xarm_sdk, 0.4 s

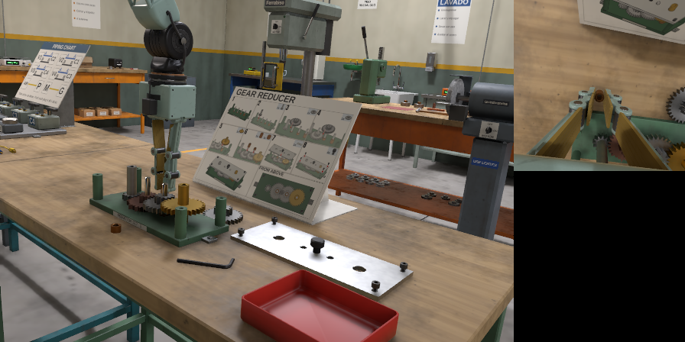R 730 8 38, 0 0 -100, 0 -100 0, 19. Base. Camera 37 -883 356, 74 63 -24, 66 -75 7
arm.set_servo_cartesian([730.4, 7.8, 37.7, -180.0, 0.2, 0.2])
arm.set_gripper_position(90)
base.move(0.0, 0.0, 0.0)

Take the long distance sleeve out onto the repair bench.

arm.set_servo_cartesian([730.2, 7.4, 32.9, -180.0, -0.2, 0.1])
arm.set_gripper_position(0)
base.move(-0.1, -0.1, 0.0)
